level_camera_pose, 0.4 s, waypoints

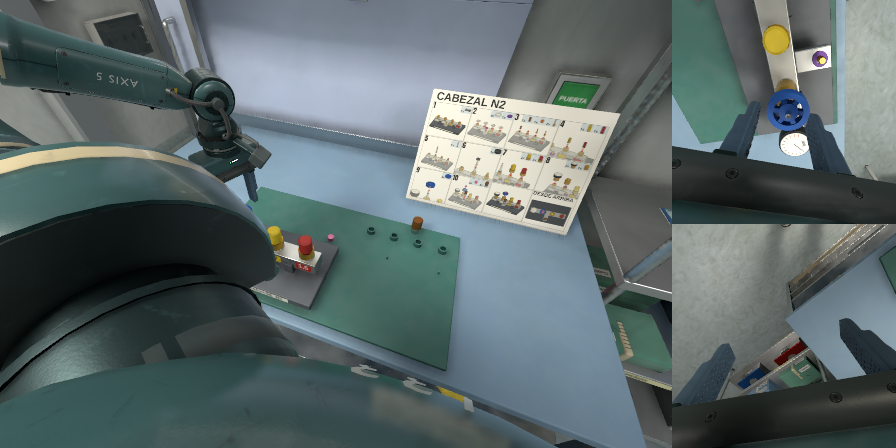R 386 228 -14, 0 100 0, -68 0 73, 110. L -190 376 428, -1 100 0, -70 -1 -71, 48. Base. Head 47 46. Camera 558, 0 72 70, 100 0 0
R597557246500600500432500573110 L452594357499600500430499429048 B500500500 E500500

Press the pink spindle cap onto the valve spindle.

R597557247 L470596362499600500414499448031
